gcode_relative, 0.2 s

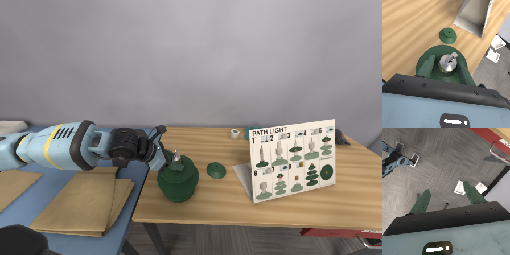R 303 -467 946, 0 -1 -100, 76 -65 1, 80. L 499 157 964, 45 -54 -71, -76 -64 1, 54. Base. Head 14 34. Camera 190 22 1351, 80 20 -57, 25 -97 0

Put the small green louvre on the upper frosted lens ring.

T2 G91 G1 X0.1 Y-0.8 Z0.0 A0.0 B0.0 C0.0 S74.9
